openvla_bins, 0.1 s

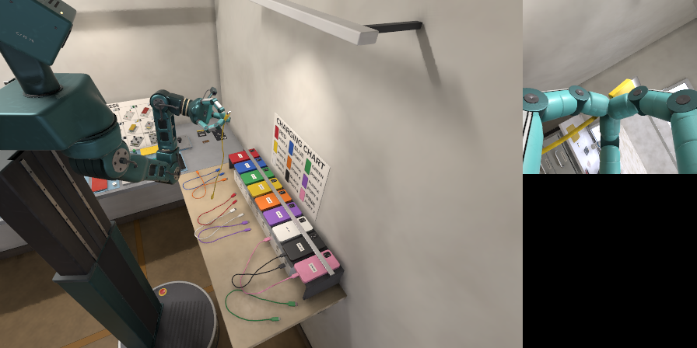R -115 -176 827, 81 34 -47, -52 6 -85, 0, tips 0 -9 137, 5 3 135, -8 5 137. Base. Camera 1016, 3 -74 -67

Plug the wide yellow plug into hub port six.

131 139 117 127 138 137 8 128 128 128 128 128 128 128 128 128 128 128 128
